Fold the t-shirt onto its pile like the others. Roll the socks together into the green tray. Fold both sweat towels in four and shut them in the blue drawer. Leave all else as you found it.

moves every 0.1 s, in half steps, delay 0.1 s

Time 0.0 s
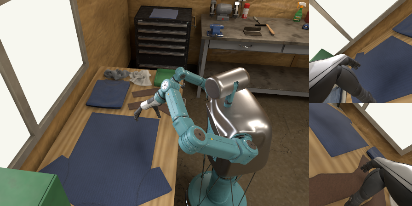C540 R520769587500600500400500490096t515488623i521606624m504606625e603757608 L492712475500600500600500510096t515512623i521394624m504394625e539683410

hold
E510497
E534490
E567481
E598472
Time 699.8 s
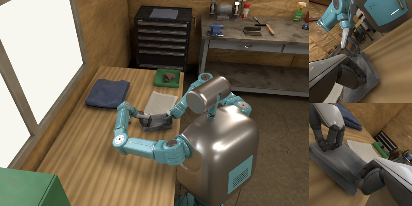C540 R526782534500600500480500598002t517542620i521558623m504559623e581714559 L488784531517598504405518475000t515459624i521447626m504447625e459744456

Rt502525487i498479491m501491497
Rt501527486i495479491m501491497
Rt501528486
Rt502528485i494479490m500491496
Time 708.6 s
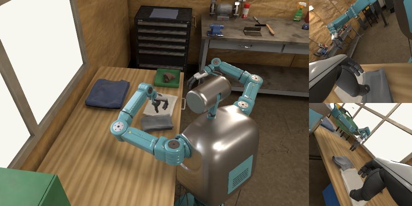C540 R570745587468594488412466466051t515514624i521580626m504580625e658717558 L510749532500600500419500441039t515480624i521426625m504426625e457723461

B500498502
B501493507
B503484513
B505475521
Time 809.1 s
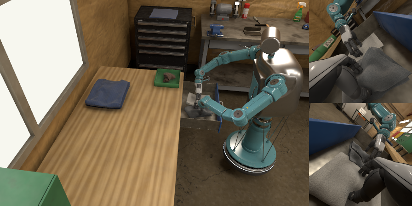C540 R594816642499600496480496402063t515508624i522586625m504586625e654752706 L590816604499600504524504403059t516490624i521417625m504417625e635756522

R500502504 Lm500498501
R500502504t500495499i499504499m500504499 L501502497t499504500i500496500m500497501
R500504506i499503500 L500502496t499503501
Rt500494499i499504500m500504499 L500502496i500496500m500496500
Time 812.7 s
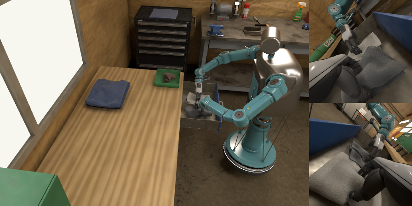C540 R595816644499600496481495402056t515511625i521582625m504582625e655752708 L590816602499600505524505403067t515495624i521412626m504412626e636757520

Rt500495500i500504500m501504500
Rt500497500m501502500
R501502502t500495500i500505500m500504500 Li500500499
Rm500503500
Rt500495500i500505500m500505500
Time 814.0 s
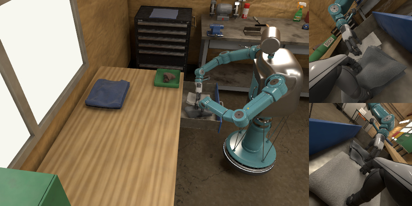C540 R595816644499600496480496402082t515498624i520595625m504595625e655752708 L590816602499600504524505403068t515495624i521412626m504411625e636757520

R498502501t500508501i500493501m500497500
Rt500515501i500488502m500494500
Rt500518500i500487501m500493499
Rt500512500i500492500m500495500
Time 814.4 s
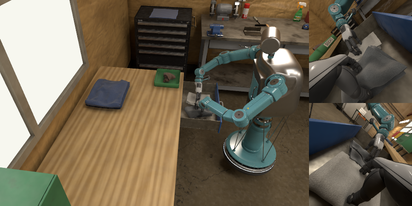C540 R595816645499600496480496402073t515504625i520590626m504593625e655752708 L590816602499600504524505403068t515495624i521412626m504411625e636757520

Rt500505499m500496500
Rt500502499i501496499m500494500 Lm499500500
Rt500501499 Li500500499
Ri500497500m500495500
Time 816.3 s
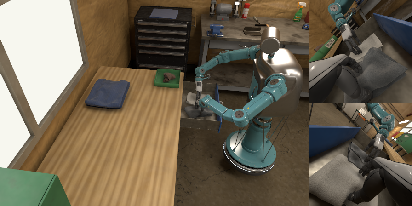C540 R595812645499600496480495402065t515507624i521586626m504587626e655751709 L590813602499600504524504403068t515495624i521411626m505411625e635755519

R500488500t500498500i500503500m500503500 L500488500
R500488500t500499500i500501500m500501500 L500488500
R500490500 L500488500
R498490501 L498490501
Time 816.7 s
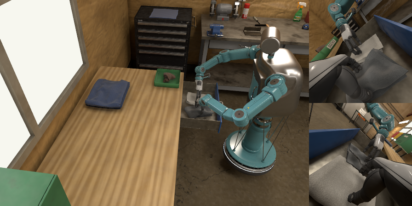C540 R595810645499600496480496402070t515505624i521589626m504589625e655750710 L590811602499600504524504403068t515495624i521411626m505411625e635754519

R498492501 L498492501
R500496500
hold
hold
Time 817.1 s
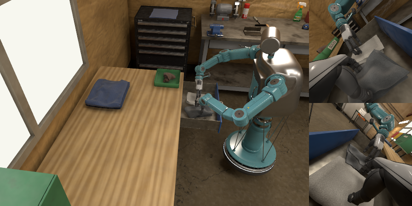C540 R595808645499600496480496402070t515504624i521589626m504589625e655749710 L590809602499600504524504403068t515495624i521411626m505411625e635754519

R500500500 L500500500
hold
hold
R497498499
hold
R500500500
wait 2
R500494500500502500500t500501500 L502494499
R500486500t500503500i500498500m500498500 L502484499
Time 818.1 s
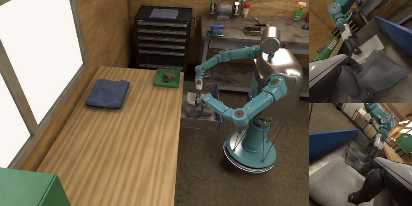C540 R594808645499600496480495402070t515504624i521589626m504589625e655749710 L590809602499600504524504403068t515495624i521411626m505411625e635754519

R499472498498502501500t500504500 L500470500
R499460498498502501500t501513500i500492500m500495500 L500460500
R502450499496504500500t500503500i500497500 L500450500
R504446498496506500500t500507500i500496500m500496500 L501446497500498500500
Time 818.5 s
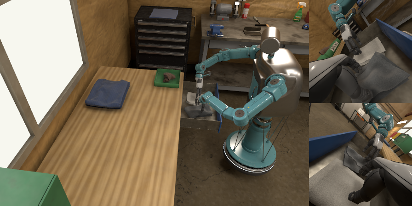C540 R594803644499600495479495402062t515509625i521586626m504587625e655747712 L590804602499600504524504403068t515495624i521411626m505411625e634752518

R504448498496506502500t501517498i500488499m500492499e503474518 L501446497
R503454497496504502500t500501500i500496500m500496500e502476516 L500450496503498501500
R504462498494504502500t500503500i500496500m500496500 L501458497
R504470498494506502500t499493500i500502500 L503464497
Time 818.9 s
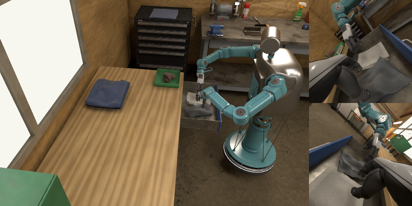C540 R595792644498600492475492404041t516522624i521576625m504579625e655742715 L590793602499600505525505403068t515495624i521411626m505411625e633747515

R506476500496508506500 L503470497499498498500
R507480497497508510500t500498500i500499500m500498500 L502474495
R512482497499510513500i500499500 L501476493500498500500
R514484497501512517500t500502500i500498500m500498500 L501480493500498500500
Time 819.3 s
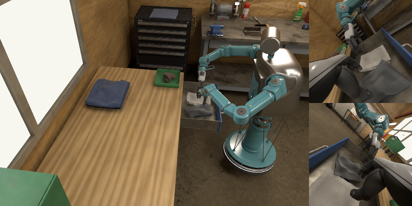C540 R596787644493599489471488405047t515516624i521577625m504578625e658741719 L591786601499600505526505404068t515495624i521411626m505411625e633745514

R516484496502512521500t500506500i500497500 L501482493500496500500
R517486495504514524500t500502500i500498500m500498500 L501482493500496500500
R521488494503516529500t500504500i500497500 L503484490500496500500
R525488492504516531500t501511498i500492499m500495499 L503484490500496500500
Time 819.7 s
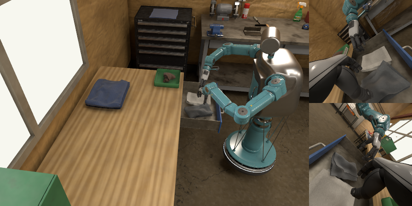C540 R598783643478597492464484408040t515520624i521574625m504576625e662740724 L591782599499600505528505404068t515495624i521411626m505411625e633743512

R526490494504516531500t500501500i500499500m500499500 L502486488500496500500
R524492495505516533500t500506499i500495499m500497499 L501486487500496500500e504486488
R525494492504516535500t499496501i500502501m500499501 L503486486500496500500
R527494491504516535500t500499501i500500501 L503486486500494500500
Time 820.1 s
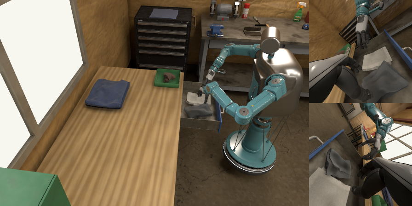C540 R603781642456590499458478412032t516525624i521570625m505573625e669744727 L592779597498600505531505405068t515495624i521411626m505411625e634741510

R529496492504518535500t500500501i500499500 L503484486500494500500
R530498494505516534500t501508499i500494499m500497499 L502482484500494500500
R530498494503516533500t500502500i500497500m500499500 L504482483500494500500
R532500493502514532500t500507498i500495499m500496499 L505482481500492500500
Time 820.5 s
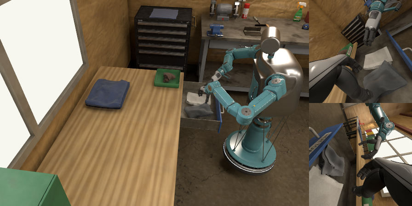C540 R608780640435576507454469417029t515526624i521568625m505571625e675756725 L592775594498600505535505406068t515495624i521411626m505411625e635739507

R538504493501512530500t499499500i500500501m500498500e541550483 L506480478500492500500
R548506491499510530500t500503500i500498500e550548484 L506476472500490500500
R563510489497510534500t501513497i500491498m500496499e569552485 L509472464500488500500
R580516489495508536500t500501501i500495500m500496501e589550485 L510468457500484500500
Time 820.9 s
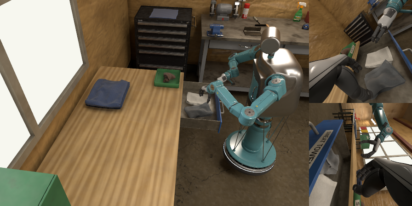C540 R616780639421560514455459421023t515529624i521566626m505568625e684766722 L593771589498600505540505409068t515495624i521411626m505411625e638737503

R591522489496506538500t500500501m500496500e596542487 L514468449499482498500
R593526490495506536500t499498502i500499501m500496501e591530489 L514468445499480498500
R588530492497504534500t500502501m500495500e576520491 L515468442500478500500
R578530494497502529500t500504500i500497500m500495500e557512492 L516470444500478500500
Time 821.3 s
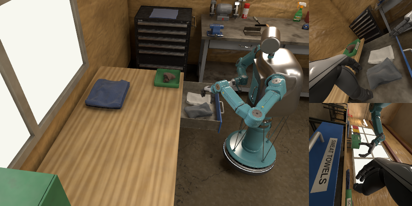C540 R634783637410539516463445425014t515533624i521560625m505563625e703775719 L596764579497600504552505415068t515495624i521411626m505412625e645732495

R558530498498500520500t500503499i500498499m500499499e534506495 L515476446500478500500
R536532503498500512500t501511496i500492497m500497498 L513480452500480500500
R518542512497500499500t500501500i500499500m499500500 L511484452499480498500
R510552520497500488500t500507498i500496499m500497500 L512486454499478498500
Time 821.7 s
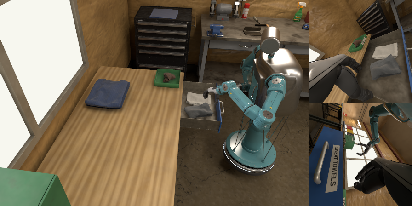C540 R646789637405526516471438427004t516538623i521556624m505559624e712777718 L599759568496600504565506424068t515495624i521411626m505411625e654727487

R505558528498502479500t499496502i500503502m500500501 L513488458500478500500
R504562531496502474500t499500501i500498501m500496500 L514490460500480500500
R502558527496500474500t500500502i500498501m500496501 L511492468500484500500
R501550523497500477500t500503501i500495500 L507494475500486500500
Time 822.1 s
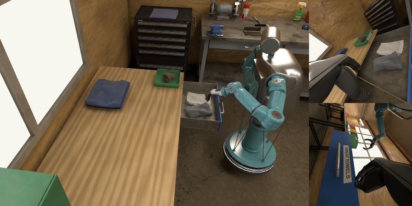C540 R648801642409538516463441429002t515539624i521555626m504557625e714774721 L602756558496600504576506435068t515495624i521411626m505412625e662723482

R495538519498500484500t500504500m500495500 L504496483500490500500
R486528514497500488500t501510496i499493497m500497498 L504496488500494500500
R479520513498500490500t502522490i498485493m500493496 L502498495500496500500
R478514509t503525488i498482492m500493496 L501498497
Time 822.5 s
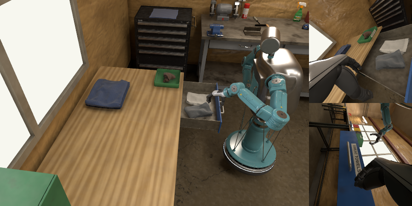C540 R647811646414550514456444430000t515542625i521552626m504552625e714772723 L603755554496600504580506441068t515495624i521411626m505412625e667721480

R483508505500500496500t503516494i500488495m500496498
R488504503t502506498i501494498m500499500
Rt501500499i500498499m500501501
Rt501501499
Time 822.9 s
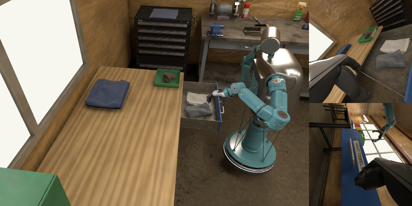C540 R644813647416553514454446430000t514544624i522551625m504551624e712772723 L603755554495600503581506442068t515495624i521411626m505411625e667721480

Ri500498499
hold
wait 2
R498500501e492498501
R496500500
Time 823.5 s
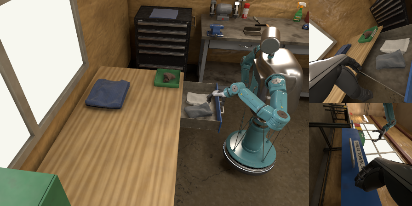C540 R643813647416553514454446430000t514543623i522552625m504551625e712772724 L603755554495600503581506442068t515495624i521411626m505411625e667721480

R492500501
R492500501
R490500502
R487502501
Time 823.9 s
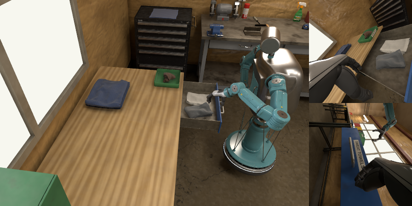C540 R642813647416553514454446430000t514543623i522552625m504551625e710772724 L603755554495600503581506442068t515495624i521411626m505411625e667721480

R486500502
R486500502
R484500504
R479500506
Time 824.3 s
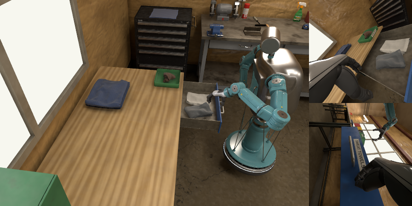C540 R640813647416553514454446430000t514542624i522552625m504549623e709772723 L603755554495600503581506442068t515495624i521411626m505411625e667721480

R474502506m500502501 L500500500499498498500
R474502506
R474500506 L500500500500500500500
R473500507
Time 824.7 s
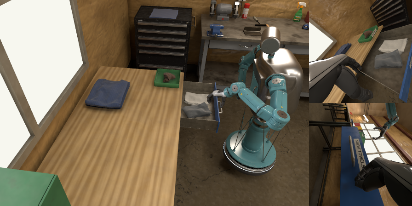C540 R636813648416553514454446430000t514542624i522552625m504549623e708772723 L604755554496600503582505442068t515495624i521411626m505412625e667721480

R468500507
R464500508
R462500507
R460500508
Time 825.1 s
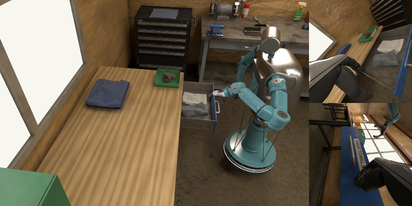C540 R630813649416553514454446430000t514542624i522552625m504549623e706772723 L604755554496600503581505442068t515495624i521411626m505411625e667721480

R458500508
R456500509e473498498
R454500510
R452500509
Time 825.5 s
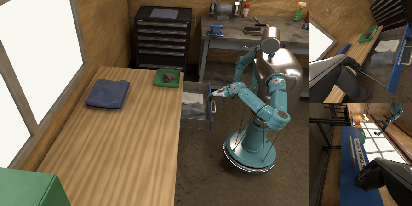C540 R623813650416553514454446430000t514542624i522552625m504549623e702772723 L604755554496600503581505442068t515495624i521411626m505411625e667721480

R450500510
R450500510
R450500510
R448500510
